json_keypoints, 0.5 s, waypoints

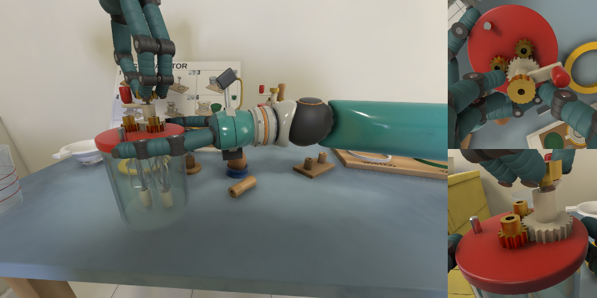R 424 72 125, -1 100 -7, 100 0 -10, 105, tips 0 -63 146, 12 60 147, -12 57 147. L 447 76 193, -1 -4 -100, 74 67 -4, 30, tips 0 24 145, 12 -23 147, -12 -23 146. Base. Head -6 22. Camera 194 -10 197, 92 -10 -38, -11 -99 0
{"right": {"points": [424.5, -47.7, 133.3, 361.6, 72.0, 131.4, 486.0, 71.9, 119.2], "thumb": [0.0, -63.4, 146.1], "index": [11.5, 60.1, 147.0], "middle": [-11.5, 57.4, 147.3]}, "left": {"points": [449.1, 80.1, 312.7, 465.8, 92.5, 191.9, 428.8, 58.6, 193.7], "thumb": [0.0, 24.3, 145.3], "index": [11.5, -23.2, 146.7], "middle": [-11.5, -23.0, 146.3]}, "base": [0.0, 0.0, 0.000], "head": [-0.106, 0.388]}

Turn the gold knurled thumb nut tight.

{"right": {"points": [424.0, -47.7, 133.3, 369.3, 72.4, 130.8, 479.0, 71.6, 119.8], "thumb": [0.0, -48.8, 148.0], "index": [11.5, 48.9, 148.6], "middle": [-11.5, 46.3, 148.6]}, "left": {"points": [445.9, 82.2, 312.4, 448.0, 95.1, 191.7, 445.2, 58.3, 193.4], "thumb": [0.0, 19.4, 145.6], "index": [11.5, -14.0, 146.7], "middle": [-11.5, -18.3, 146.7]}, "base": [0.1, 0.5, 0.000]}
